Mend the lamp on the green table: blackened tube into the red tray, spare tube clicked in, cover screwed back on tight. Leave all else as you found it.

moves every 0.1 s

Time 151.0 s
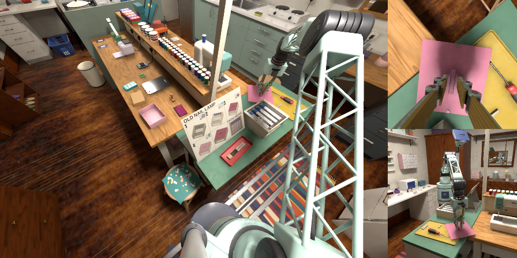C557 R641683458500600499598500479028e605548358

R500504500
hold
hold
R500500500500500500471
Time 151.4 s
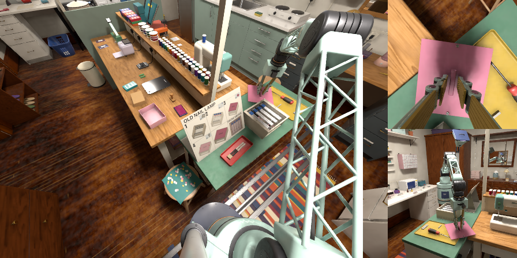C557 R641684458500600500598500479029e605548358

hold
hold
hold
hold
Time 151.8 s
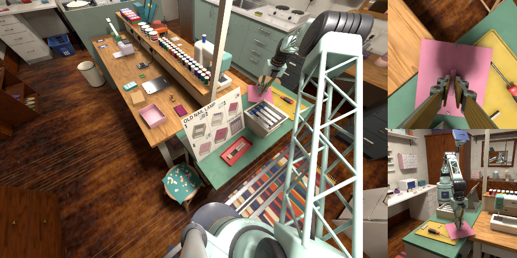C557 R641684458500600500598500479013e606548358

hold
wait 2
R500494500
R500485500
R500466500
